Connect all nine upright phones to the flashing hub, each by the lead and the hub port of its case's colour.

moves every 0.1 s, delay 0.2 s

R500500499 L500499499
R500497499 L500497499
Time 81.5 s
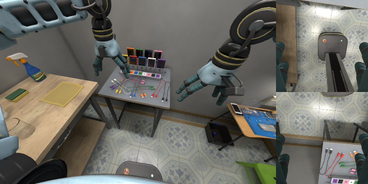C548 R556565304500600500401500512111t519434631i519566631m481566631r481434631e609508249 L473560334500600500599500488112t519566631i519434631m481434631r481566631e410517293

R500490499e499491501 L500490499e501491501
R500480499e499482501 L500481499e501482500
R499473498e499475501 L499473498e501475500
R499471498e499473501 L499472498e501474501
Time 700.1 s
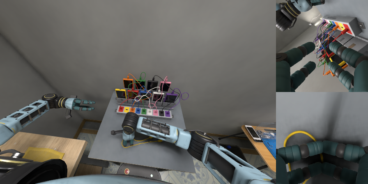C548 R483655295483599497480500598000t519497607i519505608m481505608r481495608e565605272 L430618329598520499484578561021t519519631i519482631m481482631r481519631e381577259

hold
hold
hold
hold
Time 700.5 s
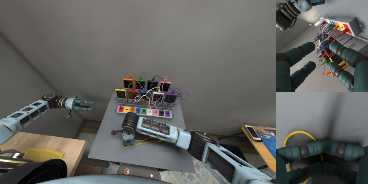C548 R483655295483599497480500598000t519497607i519505608m481505608r481495608e565605272 L430618329598520499484578561021t519519631i519482631m481482631r481519631e381577259

hold
hold
hold
hold
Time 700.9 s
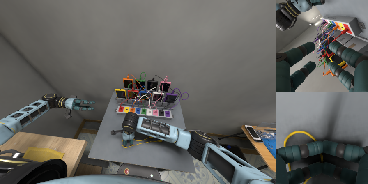C548 R483655295483599497480500598000t519497607i519505608m481505608r481495608e565605272 L430618329598520499484578561021t519519631i519482631m481482631r481519631e381577259

hold
hold
hold
hold
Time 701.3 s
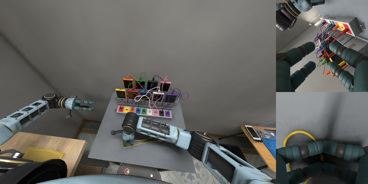C548 R483655295483599497480500598000t519497607i519505608m481505608r481495608e565605272 L430618329598520499484578561021t519519631i519482631m481482631r481519631e381577259

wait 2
Rt500514486i500479475m500479474r500522473
R501500499t500504494i500489488m500489487r500511487
Rt500491501i500505499m500505499r500495498
Rt500487502i500512502m500512501r500489501
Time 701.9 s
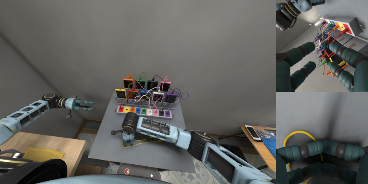C548 R483655295483599497480500598000t519496607i519505608m481505608r481494608e565605272 L430618329598520499484578561021t519519631i519482631m481482631r481519631e381577259

R501499499m500513502r500487502
R501498499i500509502m500510502r500491502
R501495499m500504501r500496501
R501491499m500501500
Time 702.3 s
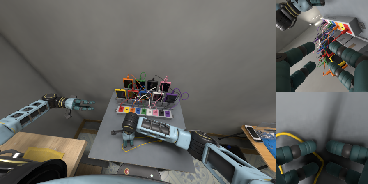C548 R483655295483599497480500598015t519484609i519515609m481516609r481484609e565605272 L430618329598520499484578561021t519519631i519482631m481482631r481519631e381577259

R501483499
R501477499
R501480499
hold
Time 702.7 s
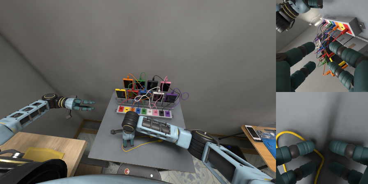C548 R483651295483599497480500598017t519483609i519517609m481517609r481483609e566604273 L430618329598520499484578561021t519519631i519482631m481482631r481519631e381577259

hold
hold
hold
R500487500501498501500t500494500i500506500m500506500r500494500
R500474502502495503500t500490502i500510502m500510502r500490502
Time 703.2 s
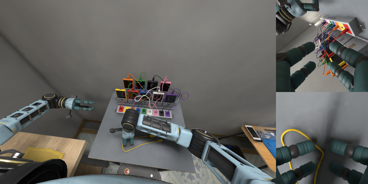C548 R483648295483599497480500598017t519483609i519517609m481517609r481483609e565603274 L430618329598520499484578561021t519519631i519482631m481482631r481519631e381577259

R504465507506487509500m500509502
R511465512510478516500
R526470515514471520500t500498501e555488496
R542475516517468521500
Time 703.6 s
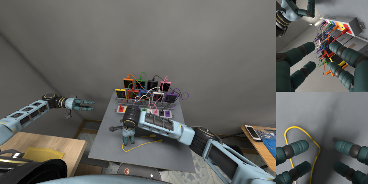C548 R484639297475597500468492595036t519474611i519526611m481526611r481474611e570601275 L430618329598520499485578561021t519519631i519482631m481482631r481519631e381577259

R557480514519469521500
R565483512520471520500
R570486509521474518500
R572488508521477516500
